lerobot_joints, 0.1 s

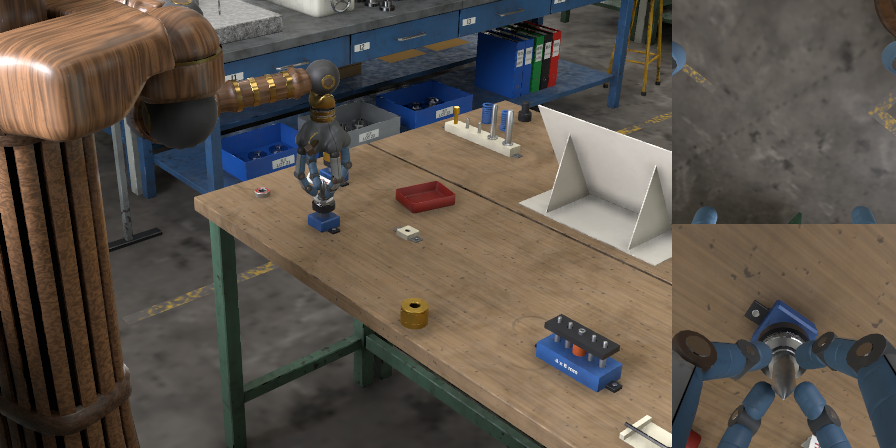R joints -60 70 86 93 -70 -94 -97, 704 -81 106, 0 0 -100, 43 90 0, 34, tips 0 -27 178, 26 0 179, 0 26 179, -25 0 178. L joints -12 88 82 126 -85 -102 -46, 446 579 291, 15 -1 -99, -39 -92 -5, 195, tips 0 110 179, 110 0 179, 0 -110 179, -110 0 179. Torso joints 399. Base. Camera -986 -1338 1094, 72 52 -46, 58 -81 0
{"right_j1.pos": -59.9, "right_j2.pos": 69.6, "right_j3.pos": 86.4, "right_j4.pos": 93.3, "right_j5.pos": -69.5, "right_j6.pos": -94.2, "right_j7.pos": -96.5, "right_grip.pos": 17, "right_thumb_x.pos": 0.0, "right_thumb_y.pos": -27.3, "right_thumb_z.pos": 178.4, "right_index_x.pos": 26.5, "right_index_y.pos": 0.0, "right_index_z.pos": 178.5, "right_middle_x.pos": 0.4, "right_middle_y.pos": 25.9, "right_middle_z.pos": 178.7, "right_ring_x.pos": -25.0, "right_ring_y.pos": -0.1, "right_ring_z.pos": 178.0, "left_j1.pos": -11.8, "left_j2.pos": 87.9, "left_j3.pos": 82.1, "left_j4.pos": 125.9, "left_j5.pos": -84.9, "left_j6.pos": -101.8, "left_j7.pos": -46.3, "left_grip.pos": 100, "left_thumb_x.pos": 0.0, "left_thumb_y.pos": 109.8, "left_thumb_z.pos": 178.8, "left_index_x.pos": 109.9, "left_index_y.pos": 0.0, "left_index_z.pos": 178.8, "left_middle_x.pos": 0.0, "left_middle_y.pos": -109.8, "left_middle_z.pos": 178.8, "left_ring_x.pos": -109.8, "left_ring_y.pos": 0.0, "left_ring_z.pos": 178.8, "t1.pos": 399.3, "forward.pos": 0.0, "left.pos": 0.0, "turn_left.pos": 0.0}

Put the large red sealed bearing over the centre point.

{"right_j1.pos": -59.8, "right_j2.pos": 69.6, "right_j3.pos": 86.4, "right_j4.pos": 93.3, "right_j5.pos": -69.5, "right_j6.pos": -94.2, "right_j7.pos": -96.6, "right_grip.pos": 17, "right_thumb_x.pos": 0.0, "right_thumb_y.pos": -27.2, "right_thumb_z.pos": 178.7, "right_index_x.pos": 27.1, "right_index_y.pos": 0.0, "right_index_z.pos": 178.4, "right_middle_x.pos": 0.4, "right_middle_y.pos": 27.8, "right_middle_z.pos": 178.8, "right_ring_x.pos": -26.8, "right_ring_y.pos": -0.1, "right_ring_z.pos": 178.1, "left_j1.pos": -11.8, "left_j2.pos": 87.9, "left_j3.pos": 82.1, "left_j4.pos": 125.9, "left_j5.pos": -84.9, "left_j6.pos": -101.8, "left_j7.pos": -46.3, "left_grip.pos": 100, "left_thumb_x.pos": 0.0, "left_thumb_y.pos": 109.8, "left_thumb_z.pos": 178.8, "left_index_x.pos": 109.9, "left_index_y.pos": 0.0, "left_index_z.pos": 178.8, "left_middle_x.pos": 0.0, "left_middle_y.pos": -109.9, "left_middle_z.pos": 178.8, "left_ring_x.pos": -109.9, "left_ring_y.pos": 0.0, "left_ring_z.pos": 178.8, "t1.pos": 399.3, "forward.pos": -0.2, "left.pos": 0.0, "turn_left.pos": 0.0}
